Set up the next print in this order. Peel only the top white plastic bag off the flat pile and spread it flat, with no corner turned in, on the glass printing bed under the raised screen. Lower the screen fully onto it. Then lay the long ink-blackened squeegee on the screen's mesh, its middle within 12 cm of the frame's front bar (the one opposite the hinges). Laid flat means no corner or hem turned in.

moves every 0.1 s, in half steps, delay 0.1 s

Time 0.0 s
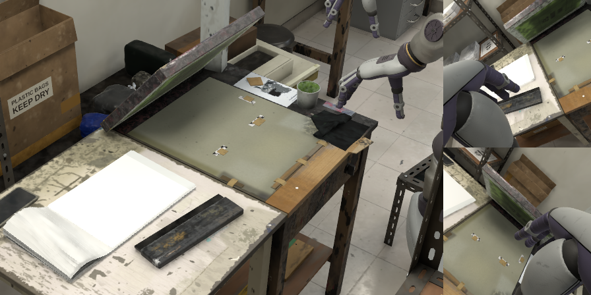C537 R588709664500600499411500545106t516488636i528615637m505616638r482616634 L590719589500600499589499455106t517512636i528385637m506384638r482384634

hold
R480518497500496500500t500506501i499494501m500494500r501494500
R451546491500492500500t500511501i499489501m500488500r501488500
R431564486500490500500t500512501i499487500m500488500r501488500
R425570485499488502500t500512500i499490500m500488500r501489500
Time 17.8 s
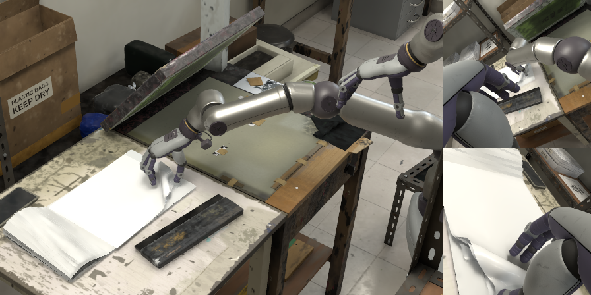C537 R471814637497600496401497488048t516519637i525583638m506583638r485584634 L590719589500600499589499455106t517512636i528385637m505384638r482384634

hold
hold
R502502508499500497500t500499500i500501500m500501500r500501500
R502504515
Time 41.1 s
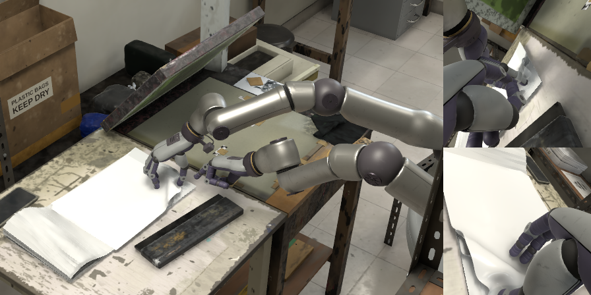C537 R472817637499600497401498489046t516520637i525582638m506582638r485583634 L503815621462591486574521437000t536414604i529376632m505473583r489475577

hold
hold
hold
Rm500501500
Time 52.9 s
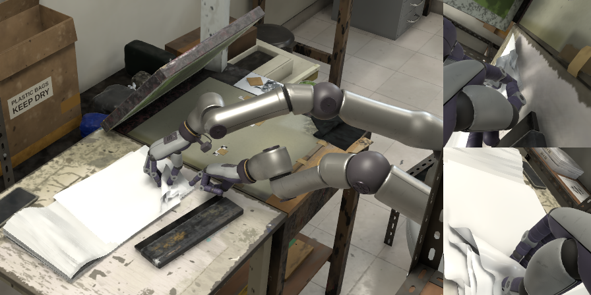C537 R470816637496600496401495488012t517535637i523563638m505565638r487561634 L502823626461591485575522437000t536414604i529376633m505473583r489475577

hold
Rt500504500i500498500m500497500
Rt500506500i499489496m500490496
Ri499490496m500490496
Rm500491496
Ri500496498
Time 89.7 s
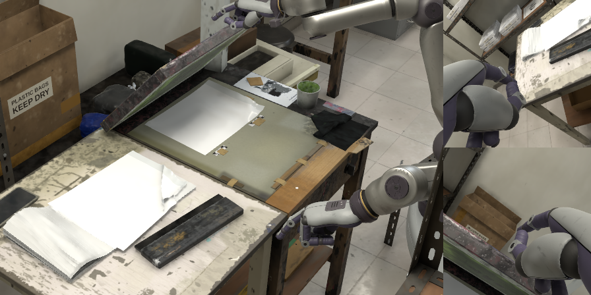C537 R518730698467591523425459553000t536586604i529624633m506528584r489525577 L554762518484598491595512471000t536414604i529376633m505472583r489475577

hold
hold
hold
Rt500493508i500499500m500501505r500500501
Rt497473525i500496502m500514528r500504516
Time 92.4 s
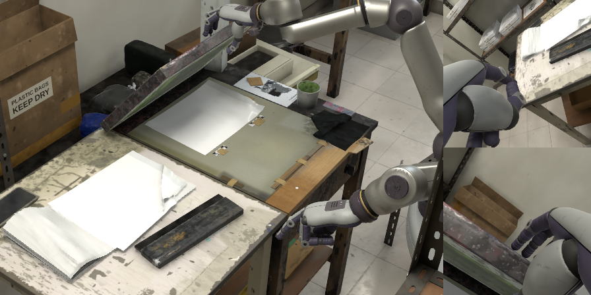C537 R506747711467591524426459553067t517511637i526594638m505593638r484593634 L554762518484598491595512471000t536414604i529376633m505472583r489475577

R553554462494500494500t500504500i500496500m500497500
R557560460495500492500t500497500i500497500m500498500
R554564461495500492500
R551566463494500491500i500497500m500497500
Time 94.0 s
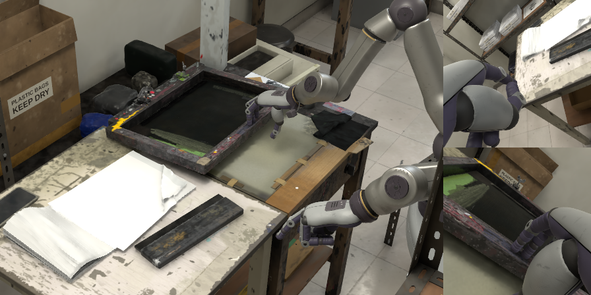C537 R537805688483598512421479557064t517511637i526590638m505592637r484593634 L554762518484598491595512471000t536414604i529376633m506472583r489475577

R504536498498500496500i500500499
R503528499i500502500
R501526498498500496500m500499500
R501520498
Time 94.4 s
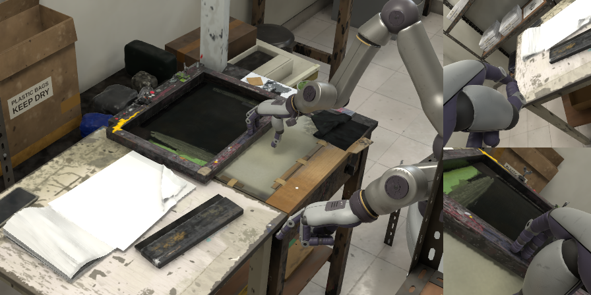C537 R538812688485598511420482557065t517511637i526591638m505592638r484593634 L554762518484598491595512471000t536414604i529376633m505472583r489475577

R501518498
hold
Rm500500501
hold
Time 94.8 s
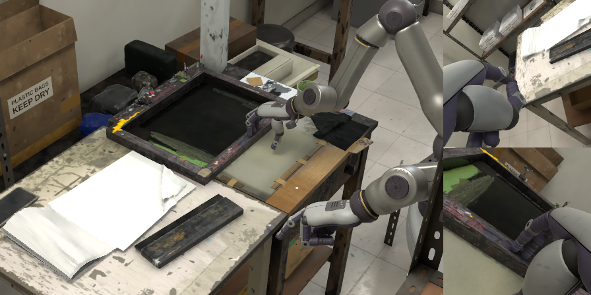C537 R538813688484598512420480557065t517511637i526592638m506592637r484593634 L554762518484598491595512471000t536414604i529376633m506472583r489475577

hold
R506472494t500494500i501507500m500507502r499506500
R507434485t500488500i501514500m500514502r499511500
R489426465497502498500t500484500i502517500m500517500r499514500
R468452441497504498500t500485499i502516499m500517499r499516500
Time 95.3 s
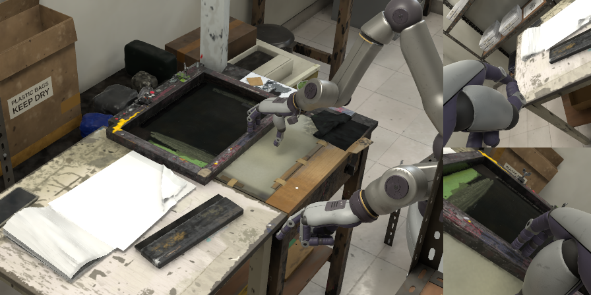C537 R539806686486598511420482557077t516505637i527599638m505599639r484598634 L554762518484598490595512471000t536414604i529376633m505472583r489475577

R454474425497504498500t500488498r499510500
R448490419497504498500r499508500
R445496417497504498500
R445498417497506498500
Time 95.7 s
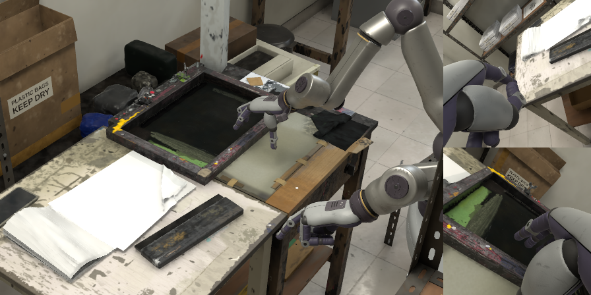C537 R531800671488599508422485560106t516489636i528614637m506615638r483614634 L554762518484598490595512471000t536414604i529376633m505472583r489475577

R445498417495506497500
R445498417495504497500
R447498418497504498500
R445498417497506498500
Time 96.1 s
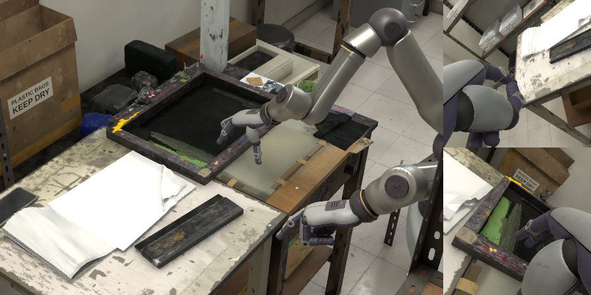C537 R518799650491599504424490564106t516488635i528615637m505615638r482616634 L554762518484598490595512471000t536414604i529376633m505472583r489475577

R445498417497506498500
R445498417497504498500
R445498417497504498500
R444498419496506500500
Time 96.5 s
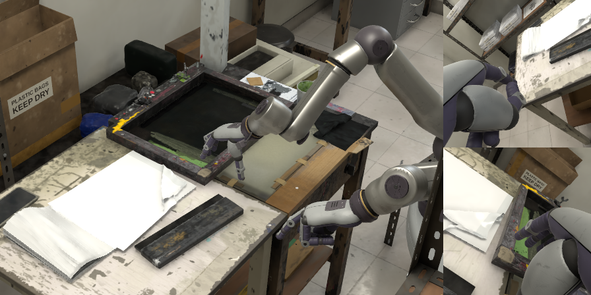C537 R508799634493600502426494567106t516488635i528615637m505615638r482616634 L554762518484598490595512471000t536414604i529376633m506472583r489475577

R444498419496506500500
R448498417497504498500
R455506412498502499500
R468514410497502501500
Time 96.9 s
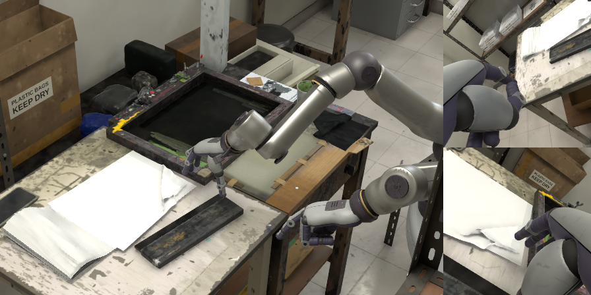C537 R496799616495600498429498570106t516488635i528615637m505615638r482616634 L554762518484598490595512471000t536414604i529376633m506472583r489475577

R485526409
R498530415
R502522447
hold
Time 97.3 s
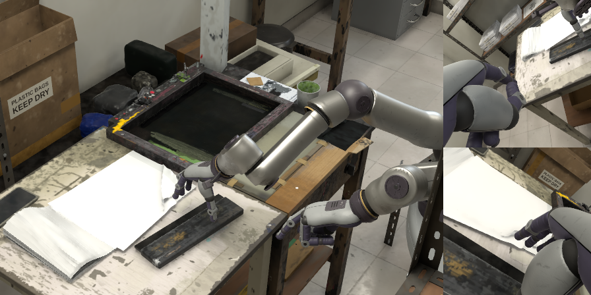C537 R493804595495600497429499571106t516488635i528615637m506615638r482616634 L554762518484598490595512471000t536414604i529376633m506472583r489475577

R500500500
R500500500500500500500
hold
hold
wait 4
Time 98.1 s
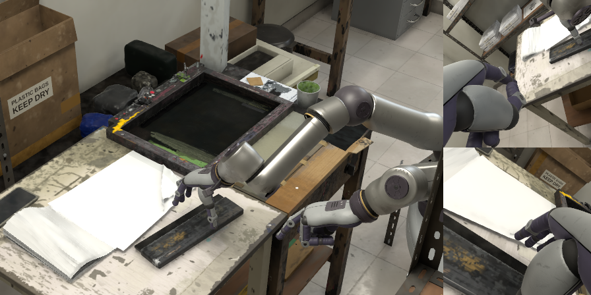C537 R493805594495600497429498571106t516488635i528615637m506615638r482616634 L554762518484598490595512471000t536414604i529376633m506472583r489475577

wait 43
R494524510500502500500
R489546519
R490554517
R494546506
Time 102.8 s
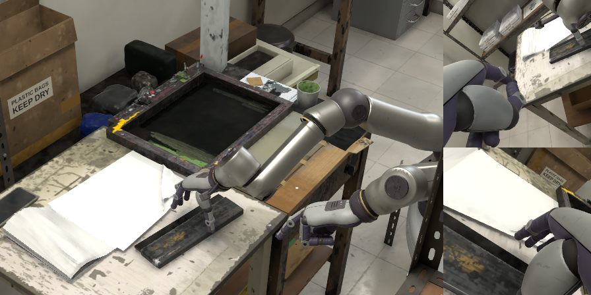C537 R491812597495600497430499571106t516488635i528615637m505615638r482616634 L554762518484598490595512471000t536414604i529376633m506472583r489475577

R498540503
R499534502
R500520500
hold
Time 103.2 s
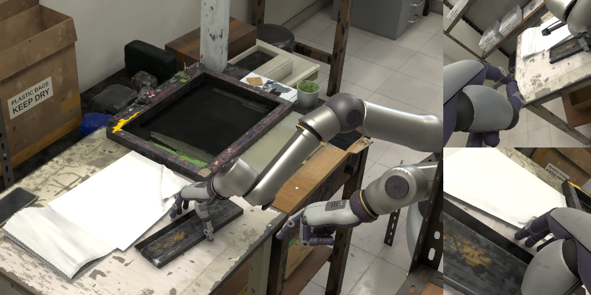C537 R491819597495600497430498571106t516488635i528615637m505615638r482616634 L554762518484598490595512471000t536414604i529376633m505472583r489475577

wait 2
Rt500504501i500498501m500499500r500499500
Rt500510502i499493501m500495500r500495500
Rt500509501
Rt500507501m500495500r500496500
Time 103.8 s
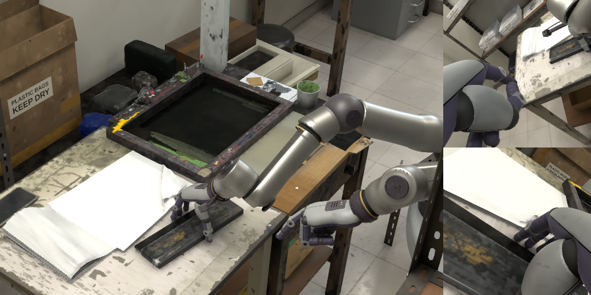C537 R491819597495600497430498571101t516494637i528610638m505613638r483613634 L554762518484598490595512471000t536414604i529376633m506472583r489475577

Rt500499500i500496500m500495500r500496500
Ri500496500m500495500r500496500
Ri500501500m500495500r500496500
Rm500495500r500496500
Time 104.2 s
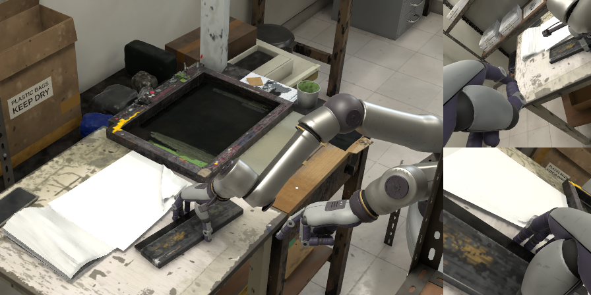C537 R491819597495600497430498571096t517494637i528606638m506607638r483608634 L554762518484598490595512471000t536414604i529376633m506472583r489475577

Rm500495500r500496500
Rt500508502i500495501m500498500r500495500
Rt500521502i499487501m500496500
Rt501532502i499482502m500492500
Rt501531501i499485501m500491500r500496500
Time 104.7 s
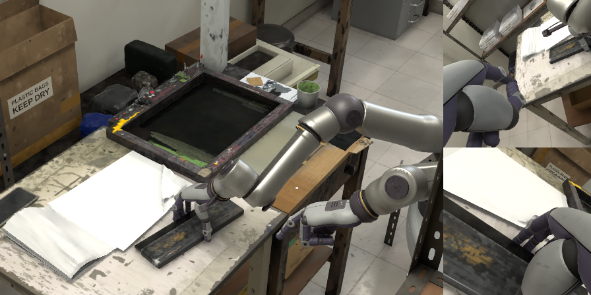C537 R491819597495600497430498571092t517496637i527604639m505605638r483605634 L554762518484598490595512471000t536414604i529376633m505472583r489475577

Ri499484501m500490500r500495500
Rt500529501
Rr500494501
Ri499484501
hold
R502478497
R506448494
R508422495
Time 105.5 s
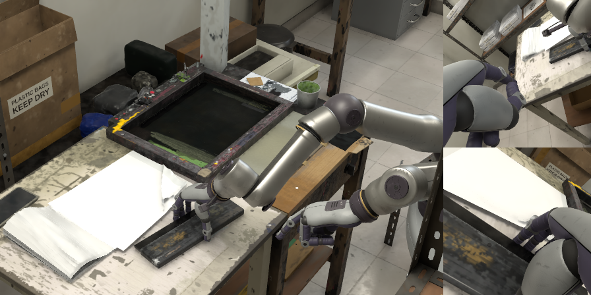C537 R491818597495600497430498571091t517497638i527604639m505605638r483605634 L554762518484598490595512471000t536414604i529376633m505472583r489475577

R509420501
R505442503
R502474501
hold
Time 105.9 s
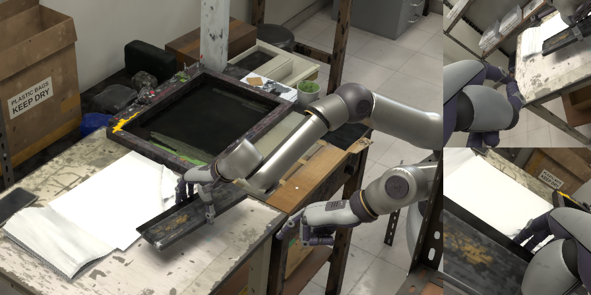C537 R492803597495600497430498571091t517497638i527604639m505605638r483605634 L554762518484598491595512471000t536414604i529376633m505472583r489475577

hold
R508490537t499529500i499484501r500495500
R515482575500498500500
R519484596500496500500
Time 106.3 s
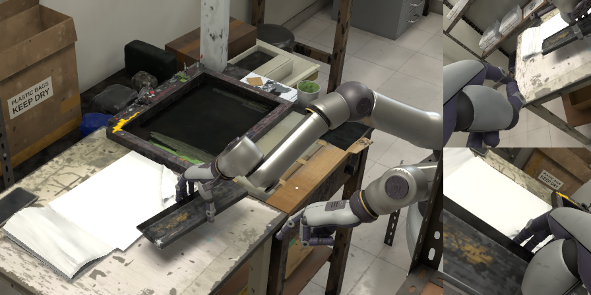C537 R494802602495600498430498571091t517497637i527604639m506605638r483605634 L554762518484598491595512471000t536414604i529376633m505472583r489475577

R521494597498494499500
R520498599498496499500
R520498599500496500500
R519500596500496500500
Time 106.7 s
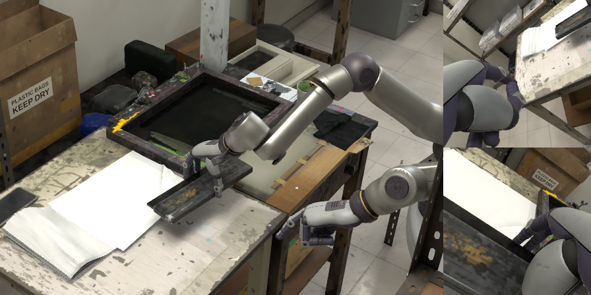C537 R497800620495600497428499569091t516497637i527604639m506605638r483605634 L554762518484598491595512471000t536414604i529376633m506472583r489475577

R518498598498496499500
R518498598498496499500
R518498598500496500500
R519498596500496500500
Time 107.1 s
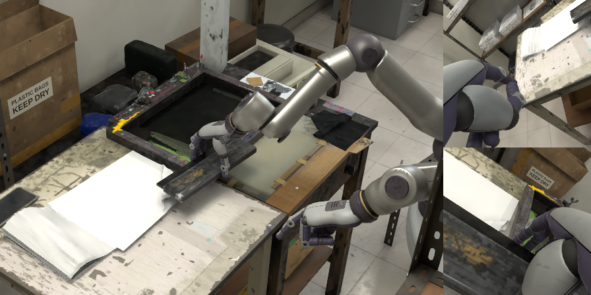C537 R501800642495600497425499566091t516497637i527604639m506605638r483605634 L554762518484598491595512471000t536414604i529376633m505472583r489475577

R518498598500496500500
R518498598500496500500
R518500598500496500500
R518498600500496500500
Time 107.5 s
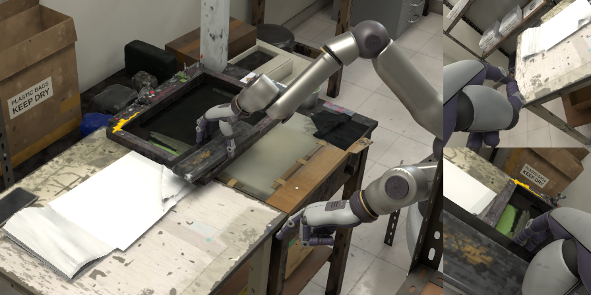C537 R504801662496600497423499564091t516497637i527604639m506605638r483605634 L554762518484598491595512471000t536414604i529376633m505472583r489475577

R517498595500496500500
R516498596500496500500
R517498599
R518498598502496501500
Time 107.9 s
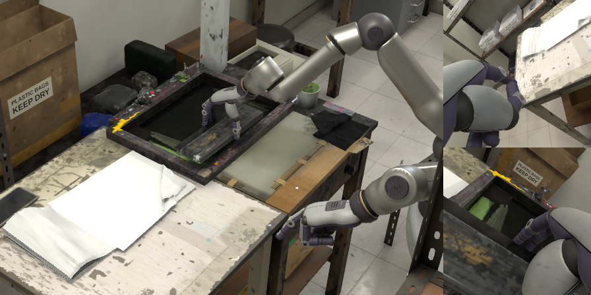C537 R508801684496600497421499561091t516497637i527604639m505605638r483605634 L554762518484598491595512471000t536414604i529376633m506472583r489475577

R515502594
R514514584500496500500
R511532563
R507548535
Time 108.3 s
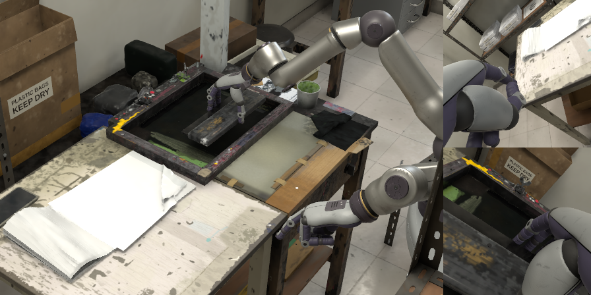C537 R512803706496600497419499559091t516497637i527604639m506605638r483605634 L554762518484598491595512471000t536414604i529376633m506472583r489475577

R504558512500500500500
R502552501
R500544500
R501530498
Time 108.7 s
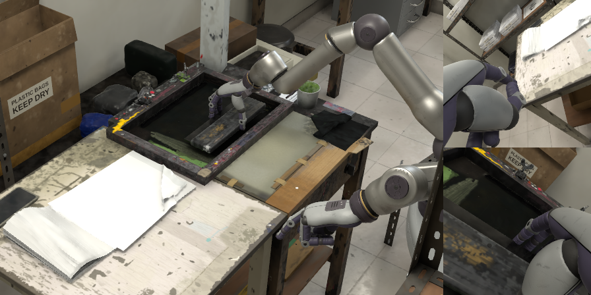C537 R513814709496600497419499558091t516497637i527604639m506605638r483605634 L554762518484598491595512471000t536414604i529376633m506472583r489475577

R501520498
hold
R500502500
hold
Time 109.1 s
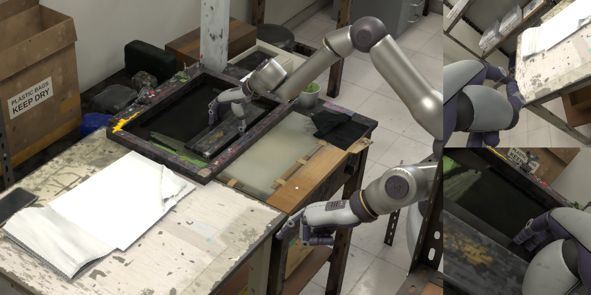C537 R513818709496600497419498558091t516497637i527604639m505605638r483605634 L554762518484598490595512471000t536414604i529376633m506472583r489475577

hold
R500502500t500521502i500488501m500493500r500496500
Rt500507501i500496501m500498500r500499500
Rt500499500i500501500m500501500r500501500
Ri500502500m500502500r500502500
Rt500499500i500502500m500502500r500502500
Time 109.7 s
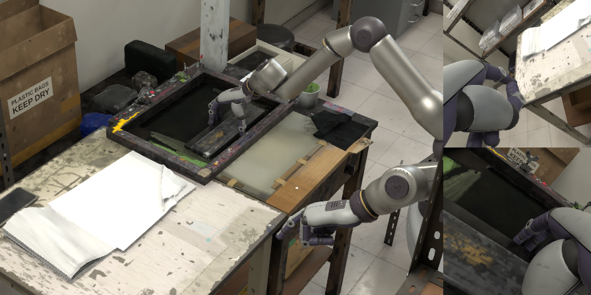C537 R513818709496600497419498558094t516495637i527605639m506606638r483606634 L554762518484598490595512471000t536414604i529376633m505472583r489475577

Rt500499500i500502500m500503500r500503500
Rt500498500i500503500m500503500r500503500
Ri500502500
Rm500503500r500504500
Ri500501500
Rt500499500i500502500
hold
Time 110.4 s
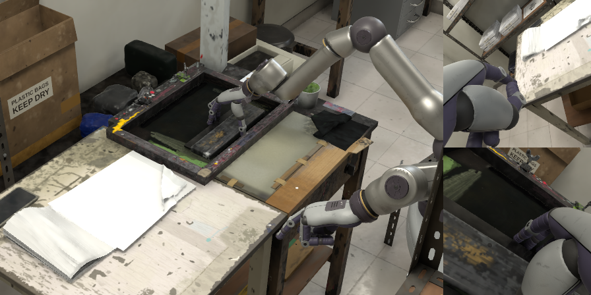C537 R513818709496600497419498558102t516492637i528610639m506611638r483612634 L554762518484598490595512471000t536414604i529376633m505472583r489475577

hold
hold
R499472502
R499446502
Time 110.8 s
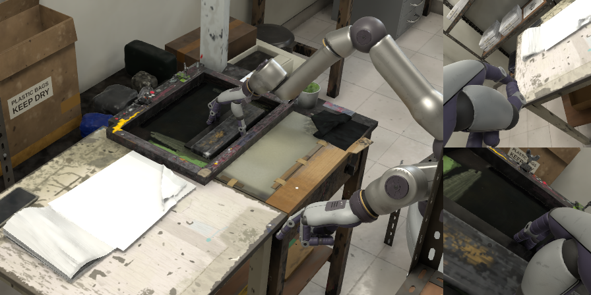C537 R513817709496600497419499559104t516491637i528611638m506611638r483612634 L554762518484598490595512471000t536414604i529376633m505472583r489475577

R500432500
R505434496
R518430485
R536436472501500498500
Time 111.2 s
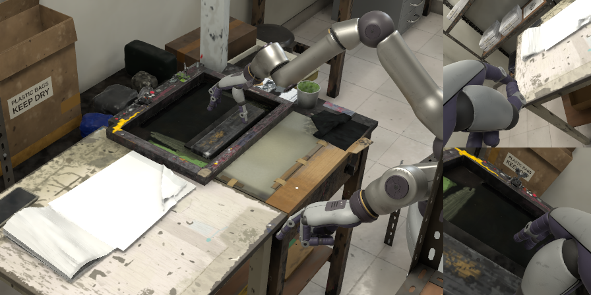C537 R514804708496600496419499558104t516491637i528611638m506611638r483612634 L554762518484598490595512471000t536414604i529376633m505472583r489475577

R553442462502500497500
R563448454
R568450450502500497500
R570452451502500497500
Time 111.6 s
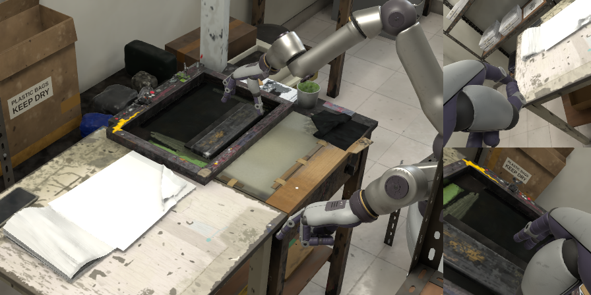C537 R525791700497600498419499558104t516491637i528611638m505611638r483612634 L554762518484598490595512471000t536414604i529376633m505472583r489475577

R568454450502500497500
R568454450
R568452450502500497500
R565456455
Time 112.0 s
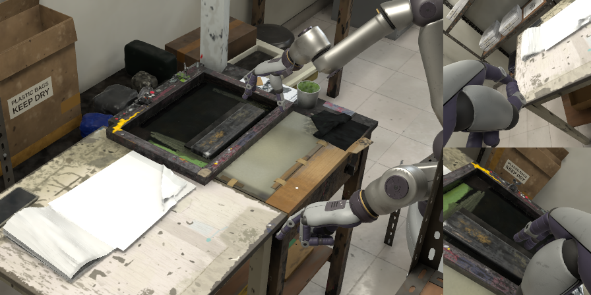C537 R540781689498600500419499559104t516491637i528611638m506611638r483612634 L554762518484598490595512471000t536414604i529376633m505472583r489475577

R541474471
R515492491499500497500
hold
hold
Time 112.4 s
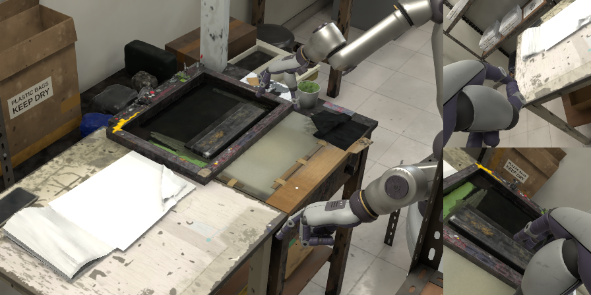C537 R547776684500600500419499558104t516491637i528611638m505611638r483612634 L554762518484598490595512471000t536414604i529376633m506472583r489475577

hold
hold
hold
hold
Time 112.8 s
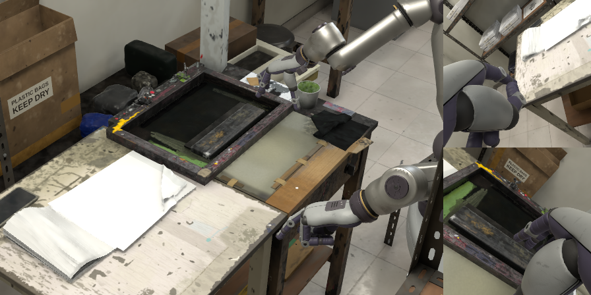C537 R547776684500600500419500558104t516491637i528611638m505611638r483612634 L554762518484598490595512471000t536414604i529376633m506472583r489475577

hold
hold
hold
hold
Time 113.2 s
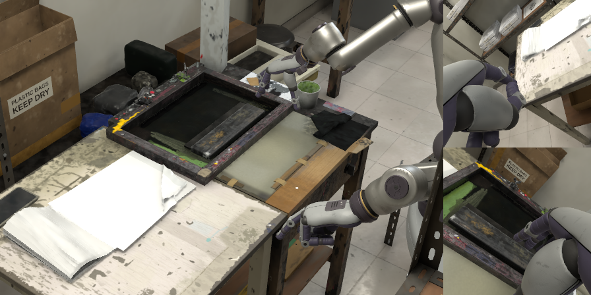C537 R547776684500600500419500558104t516491637i528611638m506611638r483612634 L554762518484598490595512471000t536414604i529376633m505472583r489475577

done
